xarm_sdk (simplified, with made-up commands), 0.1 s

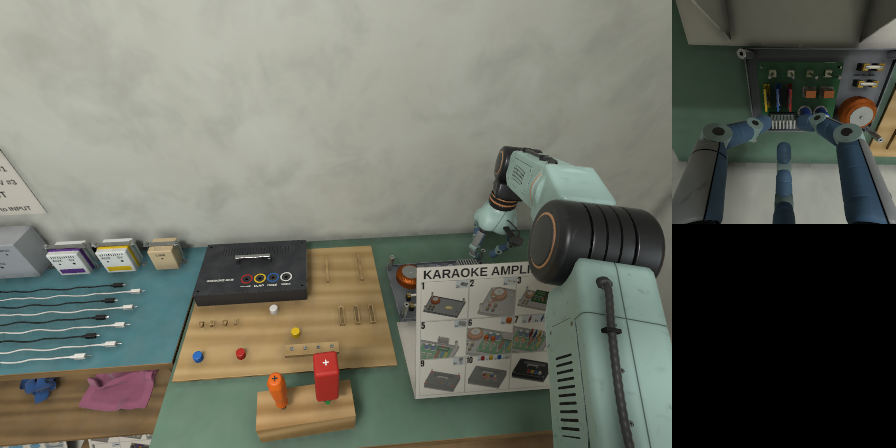R 643 -182 157, 0 0 -100, 43 90 0, 34, tips 0 -25 146, 22 12 146, -22 12 147. Base. Camera 55 209 762, 75 -1 -66, -2 -100 0
arm.set_servo_cartesian([643.2, -182.2, 156.5, -179.8, -0.1, 154.6])
arm.set_gripper_position(201)
arm.move_thumb(0.0, -24.7, 146.5)
arm.move_index(21.5, 12.4, 146.5)
arm.move_middle(-21.6, 12.4, 146.9)
base.move(0.0, 0.0, 0.0)

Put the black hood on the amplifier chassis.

arm.set_servo_cartesian([645.6, -157.2, 155.5, -179.8, -0.1, 134.1])
arm.set_gripper_position(203)
arm.move_thumb(0.0, -24.6, 146.4)
arm.move_index(21.7, 12.1, 146.4)
arm.move_middle(-21.2, 13.0, 146.9)
base.move(0.1, -0.1, 0.0)
